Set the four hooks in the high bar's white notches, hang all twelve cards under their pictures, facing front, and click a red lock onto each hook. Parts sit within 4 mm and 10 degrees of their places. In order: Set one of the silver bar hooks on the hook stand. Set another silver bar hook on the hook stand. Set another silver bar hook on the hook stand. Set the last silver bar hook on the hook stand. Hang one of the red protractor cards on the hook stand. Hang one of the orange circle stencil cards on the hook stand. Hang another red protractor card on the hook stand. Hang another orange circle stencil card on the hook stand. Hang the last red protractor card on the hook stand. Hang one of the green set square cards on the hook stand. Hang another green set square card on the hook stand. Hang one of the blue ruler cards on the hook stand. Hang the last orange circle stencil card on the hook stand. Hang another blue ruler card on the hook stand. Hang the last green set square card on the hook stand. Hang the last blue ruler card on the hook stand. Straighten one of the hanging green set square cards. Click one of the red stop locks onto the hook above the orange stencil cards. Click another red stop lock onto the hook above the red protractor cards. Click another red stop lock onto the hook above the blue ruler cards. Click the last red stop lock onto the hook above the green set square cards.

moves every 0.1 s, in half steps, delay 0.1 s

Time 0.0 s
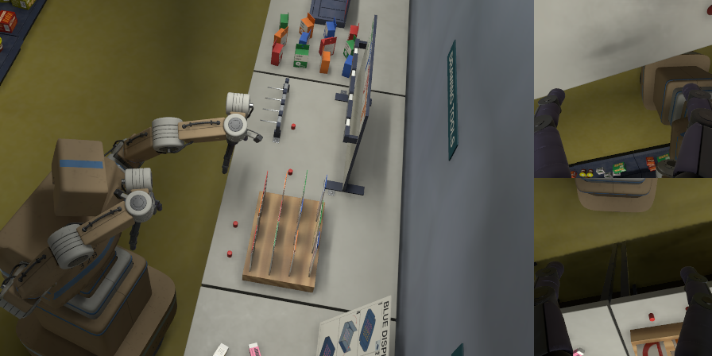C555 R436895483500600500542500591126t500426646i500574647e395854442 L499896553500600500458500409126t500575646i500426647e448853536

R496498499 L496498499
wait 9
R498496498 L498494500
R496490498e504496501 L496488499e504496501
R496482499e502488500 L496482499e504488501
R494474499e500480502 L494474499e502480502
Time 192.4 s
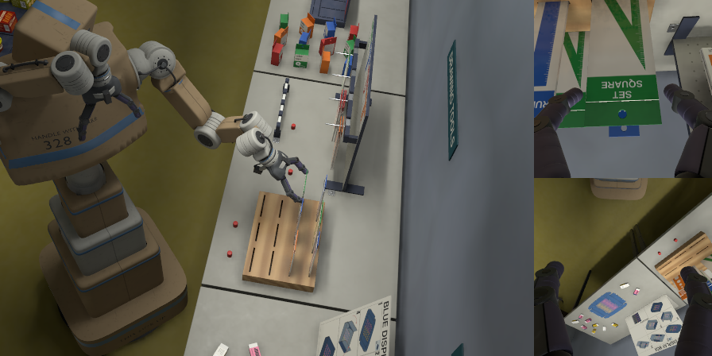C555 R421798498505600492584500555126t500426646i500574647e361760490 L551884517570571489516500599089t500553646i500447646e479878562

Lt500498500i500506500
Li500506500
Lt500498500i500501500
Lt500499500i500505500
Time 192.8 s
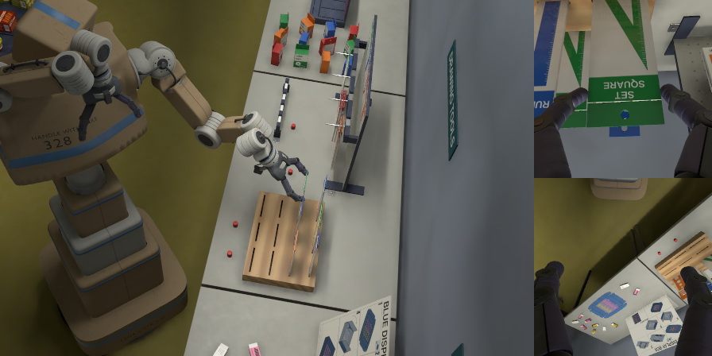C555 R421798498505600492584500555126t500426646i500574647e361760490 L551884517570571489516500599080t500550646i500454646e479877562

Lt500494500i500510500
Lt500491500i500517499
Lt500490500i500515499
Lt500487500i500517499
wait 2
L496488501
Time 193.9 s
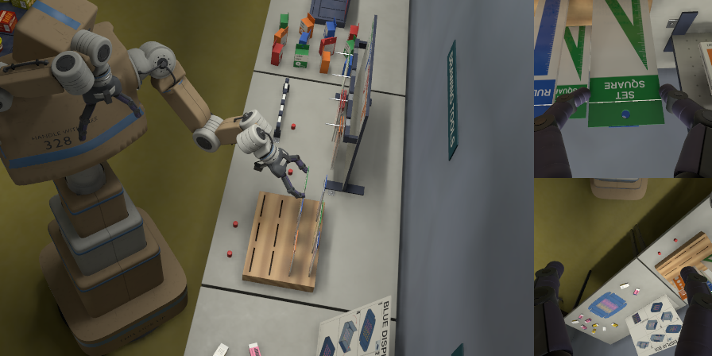C555 R421798498505600492584500555126t500426646i500574647e361760490 L551880517570571489516500599076t500548646i500456647e478877558

L498438512t500489499i500517498
L502448531t500490498i500515497
L505462553
L510478582e492498485
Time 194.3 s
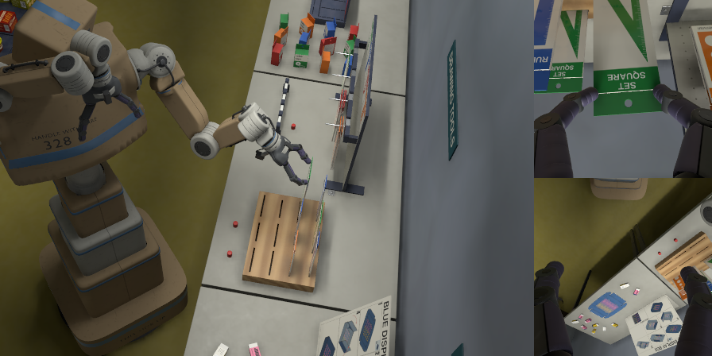C555 R421798498505600492584500555126t500426646i500574647e361760490 L552869521570571488516500599061t500542646i500464647e477874549

L513492603e491502491
L514500613e496502498
L515502615e504498501
L517504619e514490500
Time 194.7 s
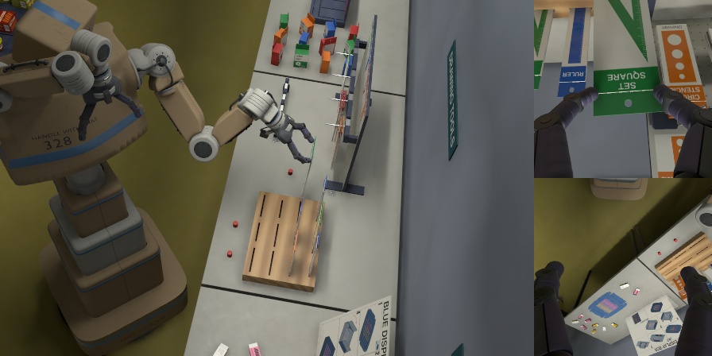C555 R421798498505600492584500555126t500426646i500574647e361760490 L555869542570571488517501599061t500542646i500464647e475874545

L517504619502498498500e524484501
L517502619e533478506
L517502621e542474516
L515502619e549472527
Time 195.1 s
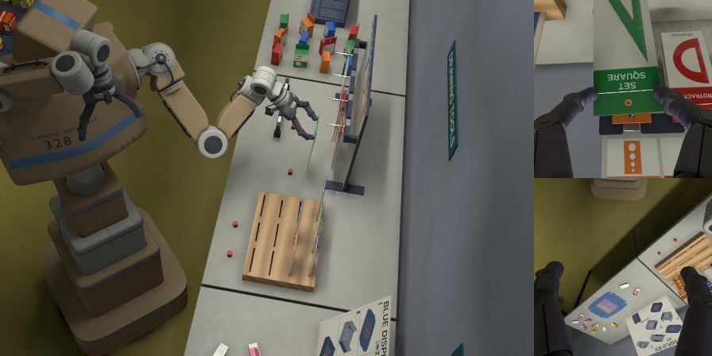C555 R421798498505600492584500555126t500426646i500574647e361760490 L559870565570571488517500599061t500542646i500464647e479870544

L517502621e553472539
L517502621e556472554
L516502623502498498500e554476567
L516500623e546482579
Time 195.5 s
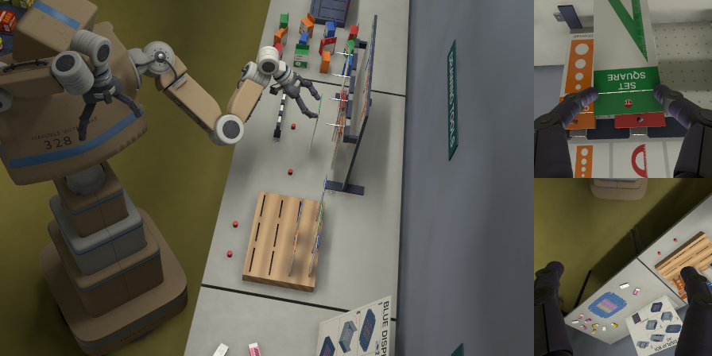C555 R421798498505600492584500555126t500426646i500574647e361760490 L563872589570570488517500599061t500542646i500464647e490862550

L516500623e541486590
L517500621e532488597
L515502619e521492604
L515502621e510496610
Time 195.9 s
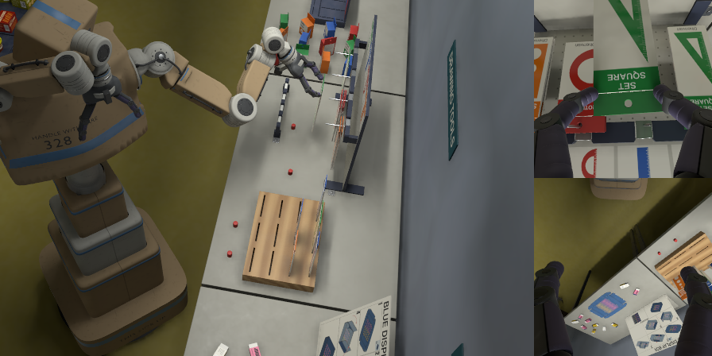C555 R421798498505600492584500555126t500426646i500574647e361760490 L567874614570570488517500599061t500542646i500464647e499858567

L515502617502498498500e499498615
L514500611
L512498594
L509498572
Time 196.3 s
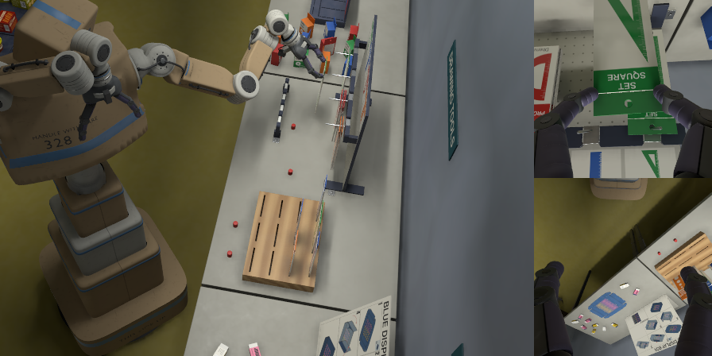C555 R421798498505600492584500555126t500426646i500574647e361760490 L570875637571570489517499599061t500542646i500464647e500856589

L504496545
L499496522
hold
L498496500502498500500
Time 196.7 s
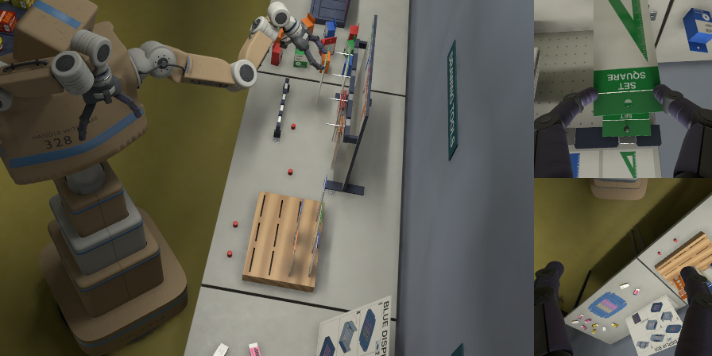C555 R421798498505600492584500555126t500426646i500574647e361760490 L571876645571570489516499599061t500542646i500464647e498854599

hold
hold
L498488500
L500480498502500502500
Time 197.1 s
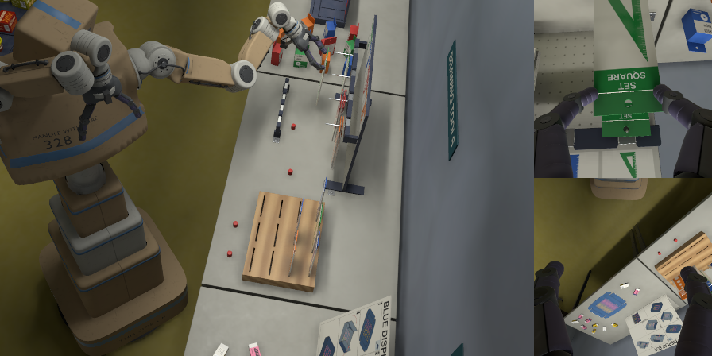C555 R421798498505600492584500555126t500426646i500574647e361760490 L572876645571570490515498599061t500542646i500464647e498855599

L504470497503500506500
L509466495503502508500
L506468497503502506500
L504476497501502504500
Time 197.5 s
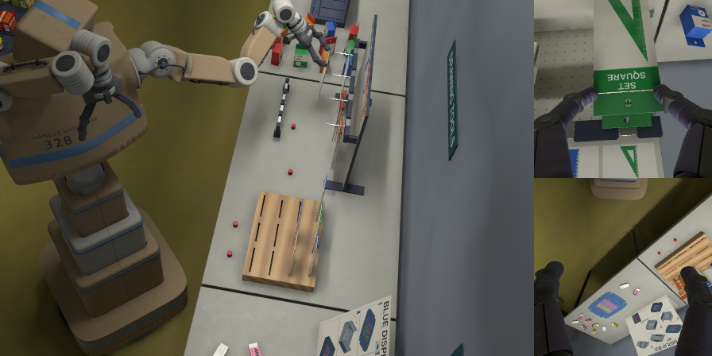C555 R421798498505600492584500555126t500426646i500574647e361760490 L574870644567573491516497599061t500542646i500464647e499852601

L504486499
L508492497
L517494496
L527494495
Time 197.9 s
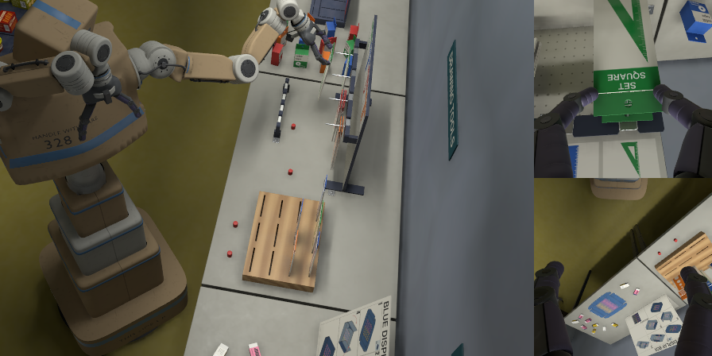C555 R421798498505600492584500555126t500426646i500574647e361760490 L576868644566575491516497599061t500542646i500464647e499850603

L537494493
L545496492
L545496492
L539496493
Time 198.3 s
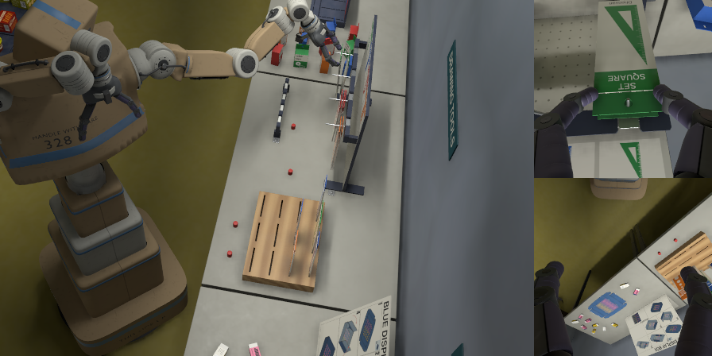C555 R421798498505600492584500555126t500426646i500574647e361760490 L585868642566575491517497599061t500542646i500464647e499847607

L527496495
L514498498
hold
hold
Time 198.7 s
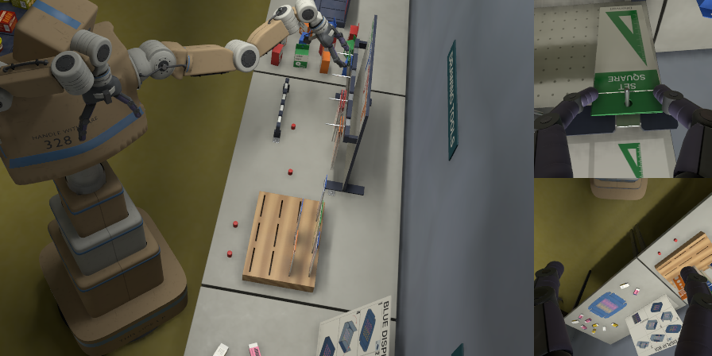C555 R421798498505600492584500555126t500426646i500574647e361760490 L590868642566575491517497599061t500542646i500465646e499842610

hold
hold
L498496498
hold
L500496498
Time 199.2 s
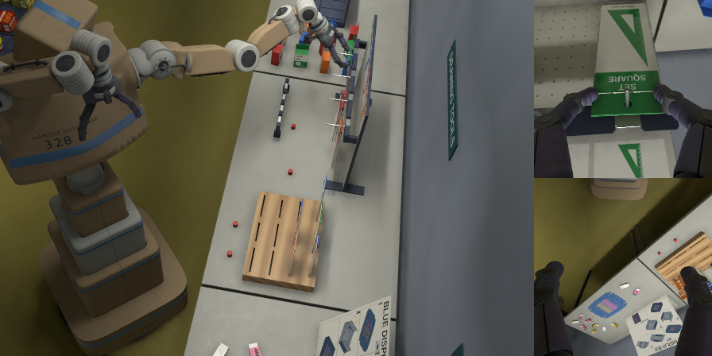C555 R421798498505600492584500555126t500426646i500574647e361760490 L591868642566574491517497599061t500542646i500465646e499842610

Lt500490499i500514497
L498496500t500495500i500507499
Lt500505501i500493501
Lt500511500i500483500
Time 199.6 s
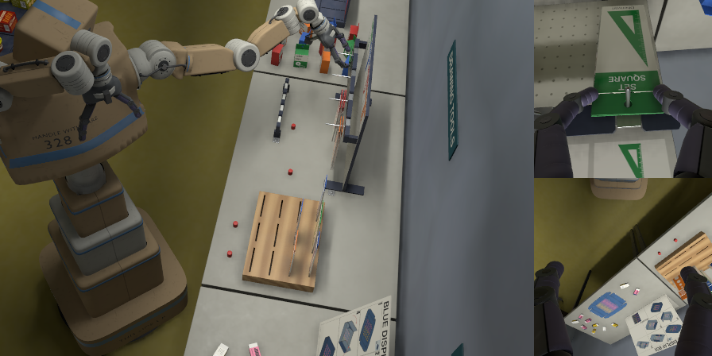C555 R421798498505600492584500555126t500426646i500574647e361760490 L591868641566574491517497599061t500542646i500464647e500842610

Lt500513500i500481500
Lt500509499i500486499
Lt500503500i500494499
hold
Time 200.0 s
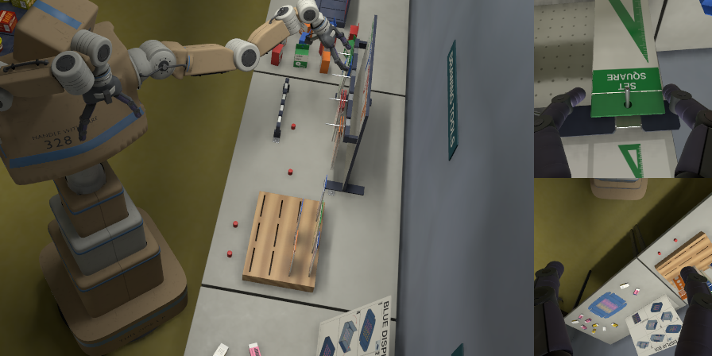C555 R421798498505600492584500555126t500426646i500574647e361760490 L591868641566574491517497599089t500554646i500448647e500842610

hold
hold
hold
hold
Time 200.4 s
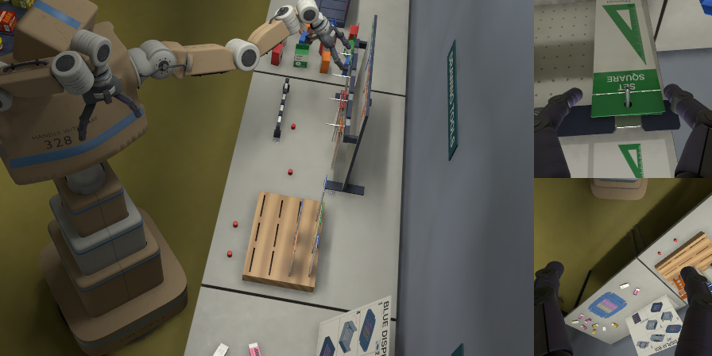C555 R421798498505600492584500555126t500426646i500574647e361760490 L591868641566574491517497599091t500554646i500446646e500842610

L494494499
L484494502
L467496504t500491500i500507500
L440500508t500485500i500513500
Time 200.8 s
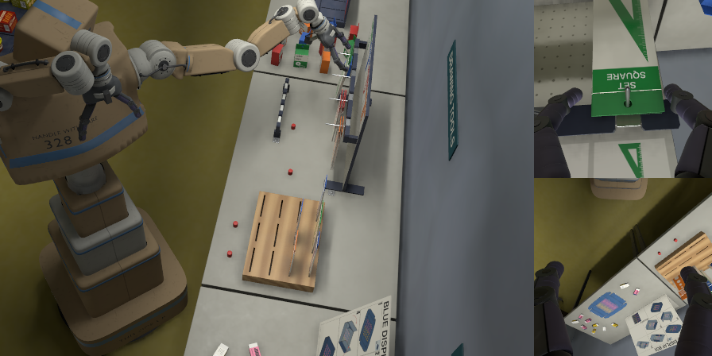C555 R421798498505600492584500555126t500426646i500574647e361760490 L590868642566574491517497599091t500554646i500446646e499842610

L420504508i500513500
L412508495t500493500i500513500
L415510473i500505500
L435510439t500499500i500505500
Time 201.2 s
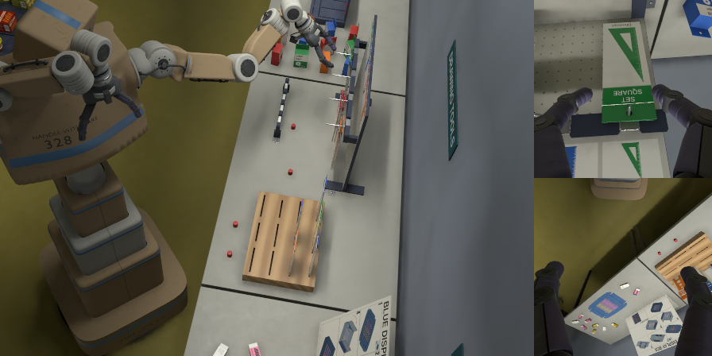C555 R421798498505600492584500555126t500426646i500574647e361760490 L577869642567574491516497599064t500540646i500459646e499851602

L454508407498500500500t500501500i500501500
L466504387t500497500i500506500
L471502383t500497500i500502500
L471502383t500496500i500505500
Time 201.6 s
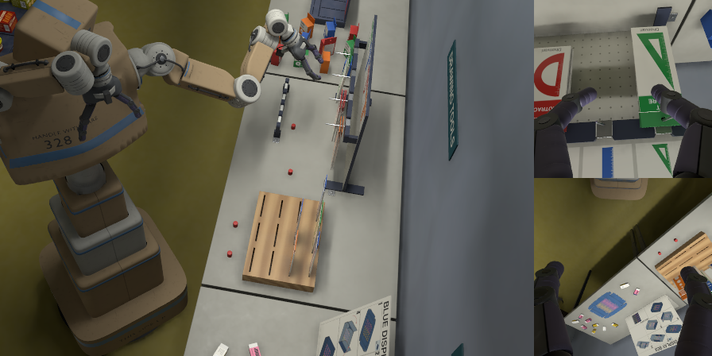C555 R421798497505600492584500555126t500426646i500574647e361760490 L567871626567573492516497599060t500540646i500463646e502855580

L471502381498502500500t500499500i500500501
L473502384t500499500i500499500
L473502382
L473502384498500500500
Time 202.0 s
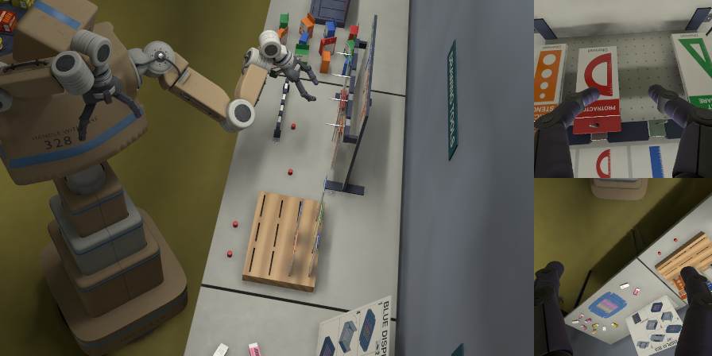C555 R421798498505600492584500555126t500426646i500574647e361760490 L561873602568573492516497599054t500536646i500466647e497859558

L473504384
L473504384496502498500
L473504384
L473502384
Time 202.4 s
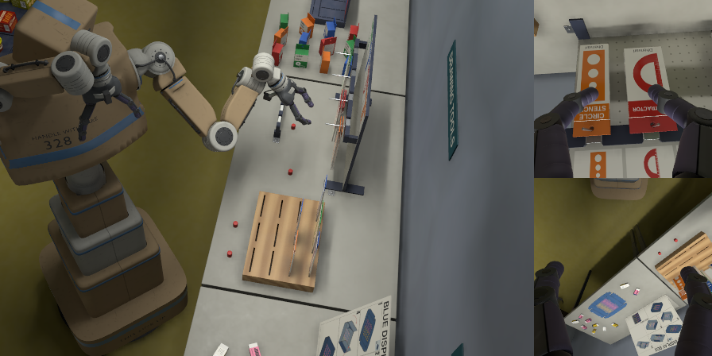C555 R421798498505600492584500555126t500426646i500574647e361760490 L556874578568573491515497599055t500536646i500465646e484866544

L474502386
L474504386
L473504384496502498500e464528511
L473502382e477526525
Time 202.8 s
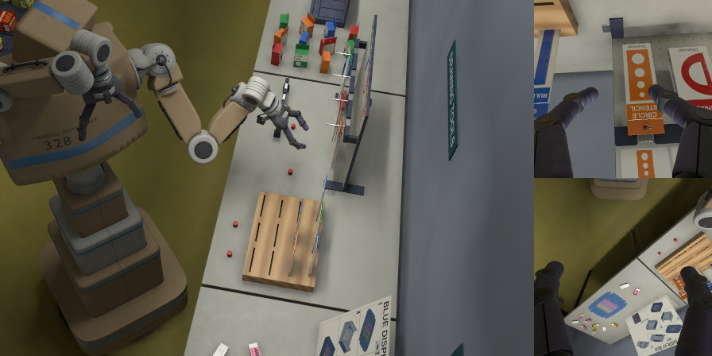C555 R421798498505600492584500555126t500426646i500574647e361760490 L551875554568572491515498599055t500536646i500465646e471874543

L473502384e493522535
L474504386e511516540
L473504384498502500500e524504531
L473504382e530490516
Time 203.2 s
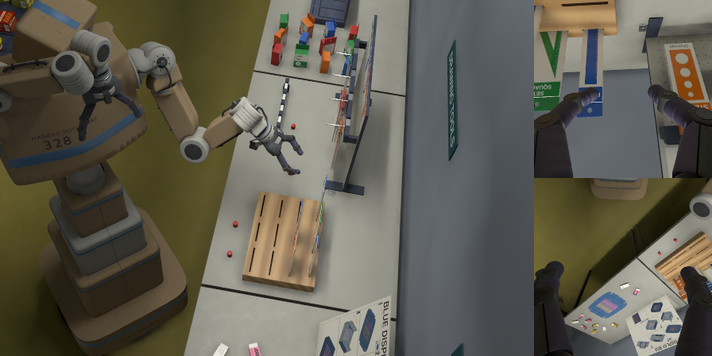C555 R421798498505600492584500555126t500426646i500574647e361760490 L546876530569571490515499599055t500536646i500465646e469879549

L473504386496500499500e535478496
L474504388
L477502398498502500500
L482500423
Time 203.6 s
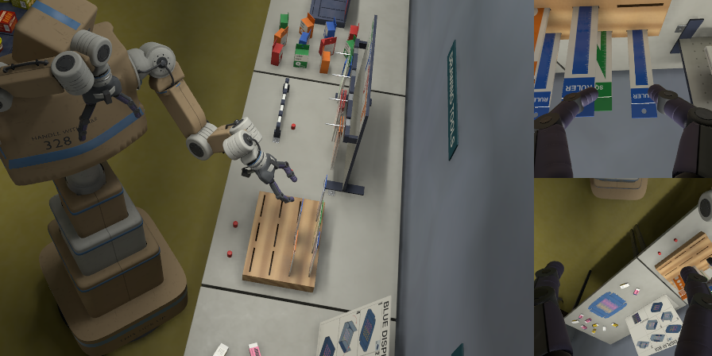C555 R421798498505600492584500555126t500426646i500574647e361760490 L541877506570571490515500599055t500536646i500465646e475876549

L487500448
L493498475
hold
L498496502
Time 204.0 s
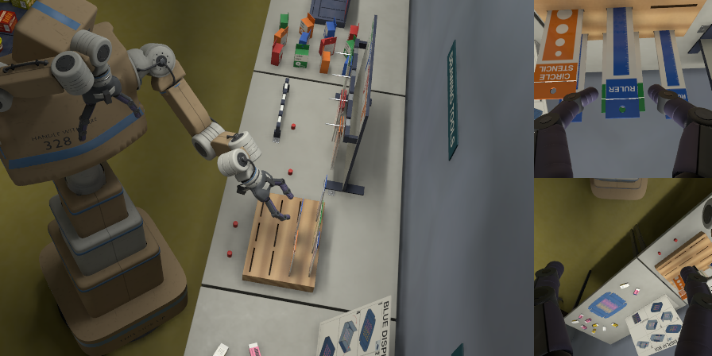C555 R421798498505600492584500555126t500426646i500574647e361760491 L539878494570571489516500599055t500536646i500465646e479871546

L498496502500500498500
hold
hold
L498496502
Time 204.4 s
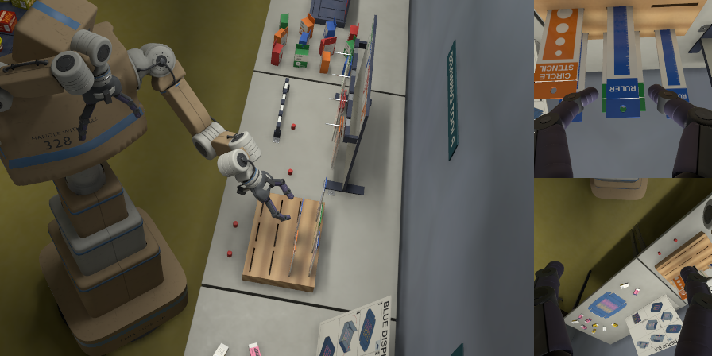C555 R421798498505600492584500555126t500426646i500574647e361760491 L539878494570570489516500599055t500536646i500465646e480871546

L504500501
L514502498
L525504495
L533504494
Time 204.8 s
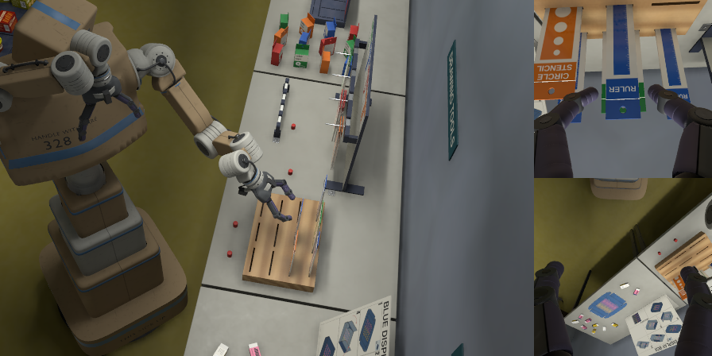C555 R421798498505600492584500555126t500426646i500574647e361760491 L540879493570570489516500599055t500536646i500465646e481870547

L527504495
L518502498
L506498499
hold
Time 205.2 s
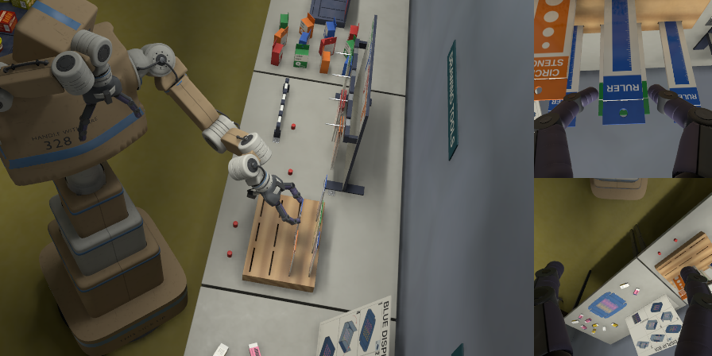C555 R421798498505600492584500555126t500426646i500574647e361760491 L547880492570570489515500599055t500536646i500465646e487866549

hold
L496496501t500495500i500505500
hold
Lt500495500
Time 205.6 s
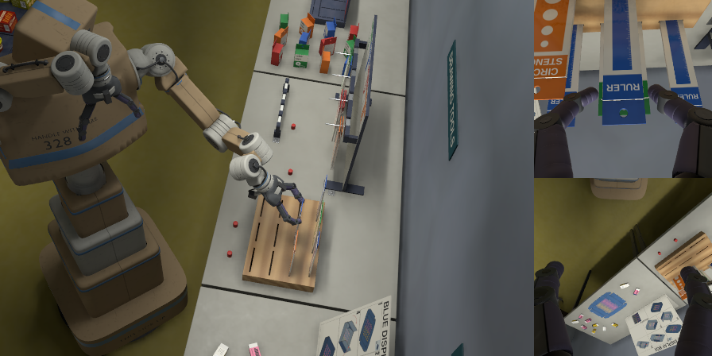C555 R421798498505600492584500555126t500426646i500574647e361760490 L547880492570570489516500599054t500535646i500465646e487865550

Lt500495500i500505500
Lt500495500i500505500
Lt500498500i500505500
Lt500497499i500505499
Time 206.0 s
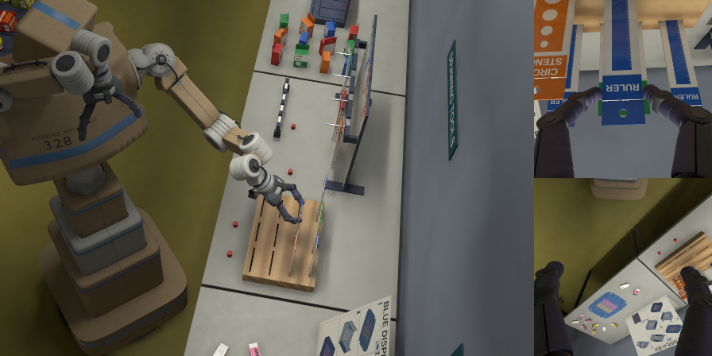C555 R421798498505600492584500555126t500426646i500574647e361760491 L547880492570570489516500599043t500530646i500470647e487865550

Lt500493498i500511498
Lt500489497i500515496
hold
Lt500488497i500516496
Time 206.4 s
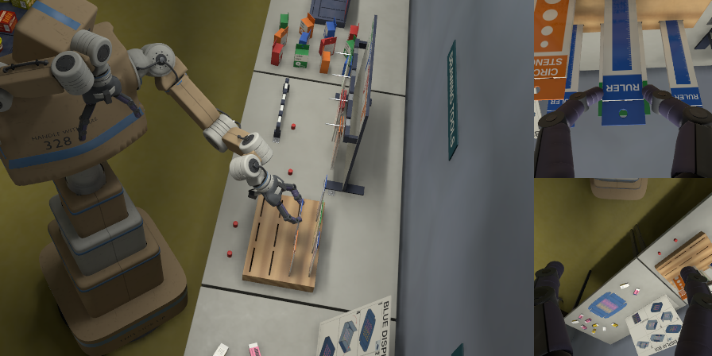C555 R421798498505600492584500555126t500426646i500574647e361760491 L547880492570570489516500599041t500528646i500471647e487865550

Lt500489497
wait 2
L496488501
L496478501
L496464501
L498450502
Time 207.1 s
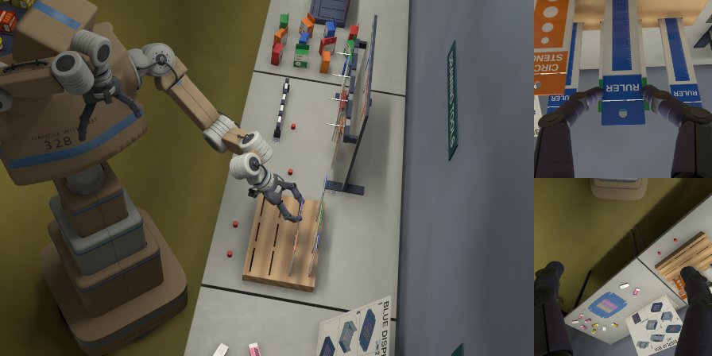C555 R421798498505600492584500555126t500426646i500574647e361760491 L547878492570570489516500599041t500528646i500471647e487865549

L498442504
L498440512
L500448530
L505460553
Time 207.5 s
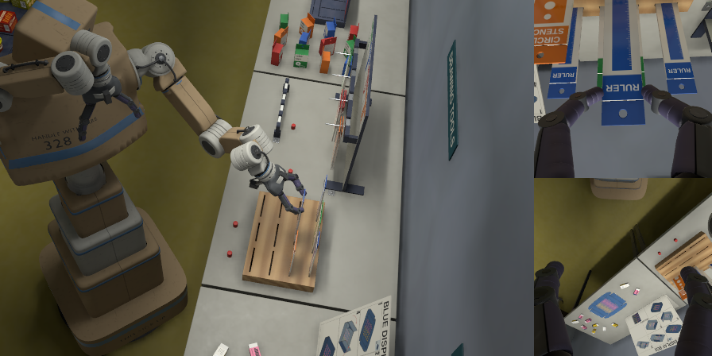C555 R421798498505600492584500555126t500426646i500574647e361760491 L547867494570571489516500599041t500528646i500471647e485863543

L510480580
L513496601
L514504611
L515506617
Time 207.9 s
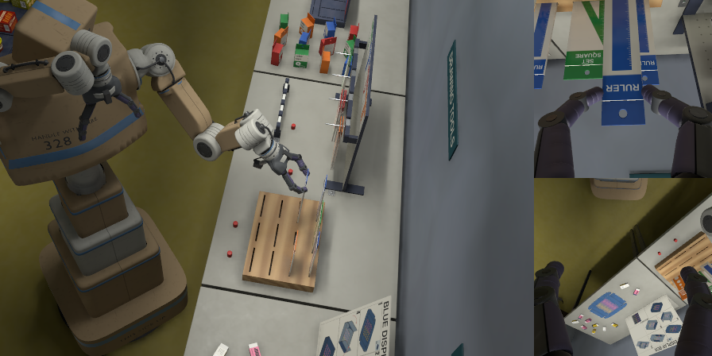C555 R421798498505600492584500555126t500426646i500574647e361760491 L550865510570571488516500599041t500528646i500471647e480868543

L517508619
L517508617
L517506617
L515506617
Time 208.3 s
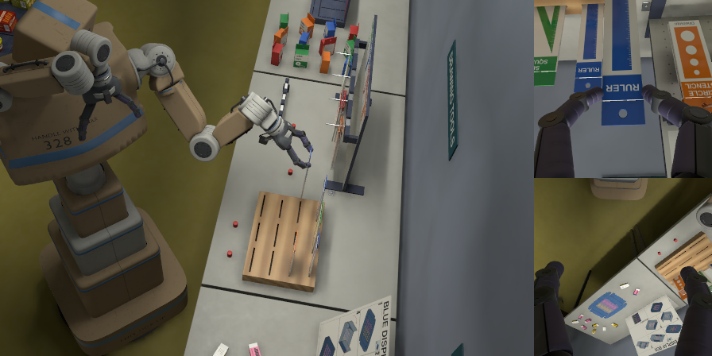C555 R421798498505600492584500555126t500426646i500574647e361760490 L554867534570571488516500599041t500528646i500471647e476873545

L517506619
L517506617
L517506619
L517506621500498498500
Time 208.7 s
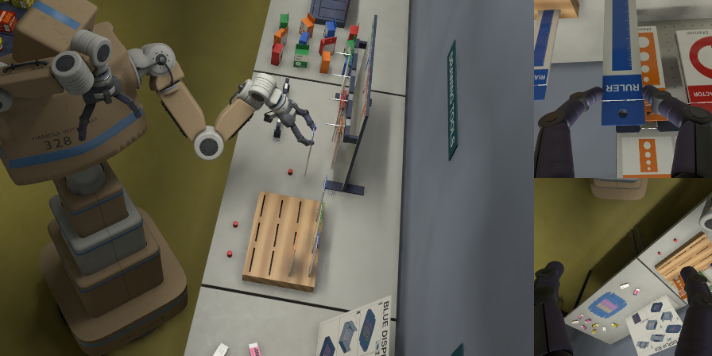C555 R421798498505600492584500555126t500426646i500574647e361760490 L558870558570571488516500599041t500528646i500471647e477872545

L517504621
L517504617e556466532
L519504617e558468548
L519504619
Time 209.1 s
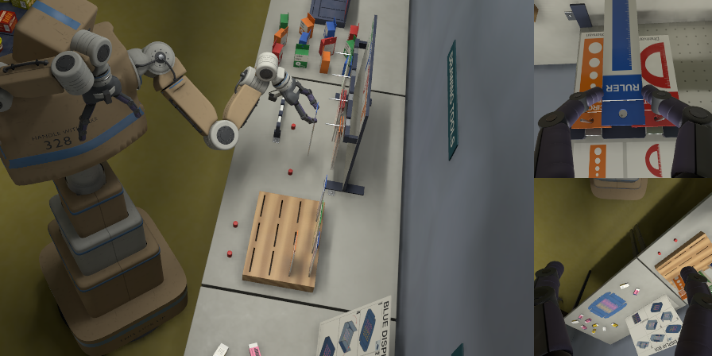C555 R421798498505600492584500555126t500426646i500574647e361760490 L562872582570570488516501599041t500528646i500471647e486865547

L517504621
L515504619
L514504607
L512502590
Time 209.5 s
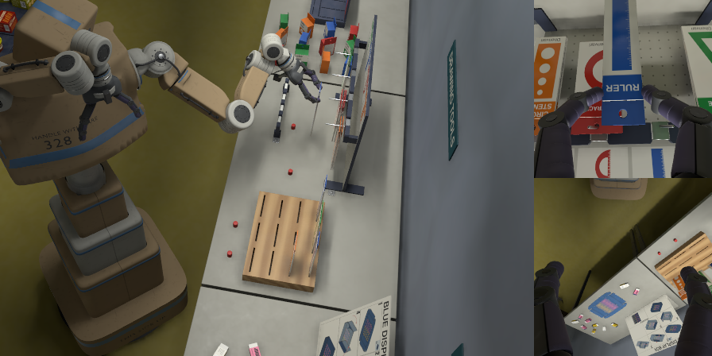C555 R421798498505600492584500555126t500426646i500574647e361760490 L566874606570570488516501599041t500528646i500471647e497859561

L507500568
L503498543
L499496520
hold
